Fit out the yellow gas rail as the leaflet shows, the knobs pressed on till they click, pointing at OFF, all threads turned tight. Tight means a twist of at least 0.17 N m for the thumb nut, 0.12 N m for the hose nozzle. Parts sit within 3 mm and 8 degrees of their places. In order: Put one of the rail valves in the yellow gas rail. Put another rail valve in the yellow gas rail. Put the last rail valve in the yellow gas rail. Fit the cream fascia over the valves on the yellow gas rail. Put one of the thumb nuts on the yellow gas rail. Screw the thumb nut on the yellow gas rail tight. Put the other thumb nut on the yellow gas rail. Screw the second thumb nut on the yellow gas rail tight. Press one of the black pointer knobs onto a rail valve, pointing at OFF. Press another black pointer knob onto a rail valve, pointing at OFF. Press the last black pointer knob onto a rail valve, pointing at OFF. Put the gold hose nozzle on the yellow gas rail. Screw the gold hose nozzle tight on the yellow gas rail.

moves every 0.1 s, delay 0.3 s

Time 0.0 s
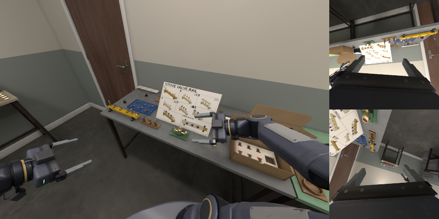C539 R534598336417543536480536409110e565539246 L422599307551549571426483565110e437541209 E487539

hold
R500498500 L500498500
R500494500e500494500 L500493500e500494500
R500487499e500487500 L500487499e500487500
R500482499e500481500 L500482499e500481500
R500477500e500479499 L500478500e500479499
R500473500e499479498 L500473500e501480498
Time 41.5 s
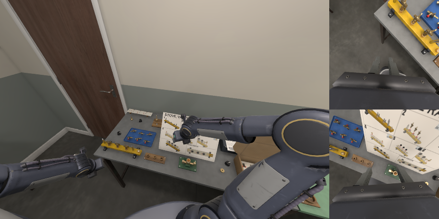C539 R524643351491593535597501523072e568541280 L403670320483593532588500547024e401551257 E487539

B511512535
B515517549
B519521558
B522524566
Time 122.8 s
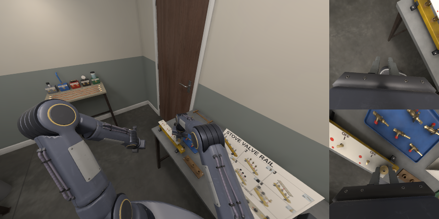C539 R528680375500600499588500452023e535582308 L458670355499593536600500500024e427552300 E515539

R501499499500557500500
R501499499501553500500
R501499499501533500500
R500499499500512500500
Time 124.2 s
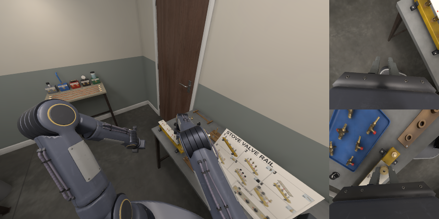C539 R528680375499600500473499404024e527584307 L458670354499593536600500500024e427551300 E515539

R501499499
hold
hold
R501499499500501500510
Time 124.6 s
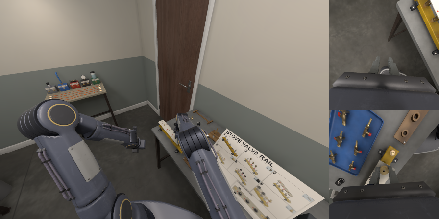C539 R528680376499600499464499407023e526584306 L458670354499593536600500500024e427551300 E515539

R501499499500501500508
hold
hold
hold
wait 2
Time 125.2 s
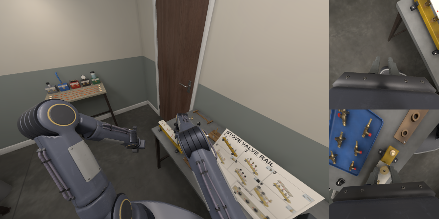C539 R528680376500600499463499407031e526584306 L458670354499593536600500500024e427551300 E515539

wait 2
R500496499
R501492499501500500500
R503487496502498500500
R506484493502495500503
R511482487504489500500
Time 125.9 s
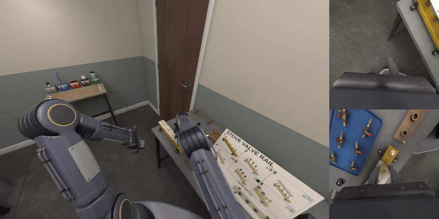C539 R528679376500600500463500407031e526583306 L458670354499593536600500500024e427551300 E515539

R516484480507484499507e504468480
R522487471510478498500
R528491466511473497500
R533494465511469494500
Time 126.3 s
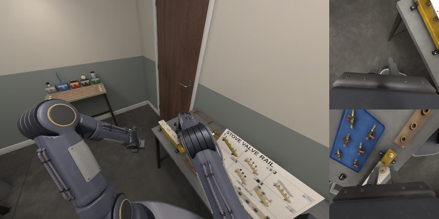C539 R532672370500600506478506403038e527572300 L458670354499593536600500500024e427551300 E515539

R536497465510467492504
R538499467508467491500
R540499469506467489500
R540496470504467487500
